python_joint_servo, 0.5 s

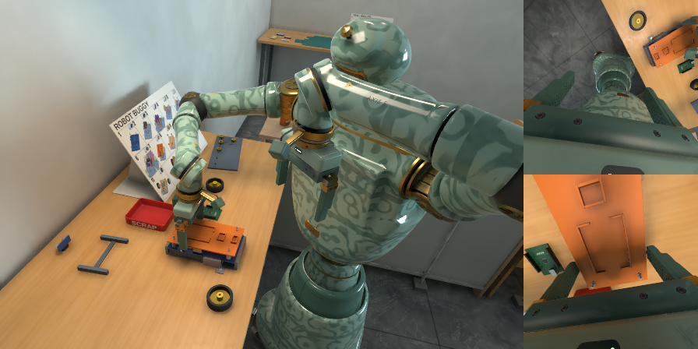R joints 84 43 -90 112 -136 103 82, 446 -173 68, 0 0 -100, 71 71 0, 110. L joints 142 33 -98 121 162 -104 117, 333 102 350, 0 0 -100, 0 -100 0, 110. Torso joints 292. Base. Camera 683 445 728, -49 -66 -57, -84 54 9
right.servo_j([1.471, 0.743, -1.562, 1.948, -2.376, 1.795, 1.440])
right.gripper.move(0.110)
left.servo_j([2.487, 0.576, -1.707, 2.115, 2.830, -1.820, 2.043])
left.gripper.move(0.110)
torso.move(0.292)
base.move(0.000, 0.000, 0.000)

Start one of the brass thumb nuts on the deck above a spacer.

right.servo_j([1.546, 0.992, -1.580, 2.176, -2.322, 1.804, 1.198])
right.gripper.move(0.070)
left.servo_j([2.488, 0.575, -1.707, 2.115, 2.830, -1.819, 2.044])
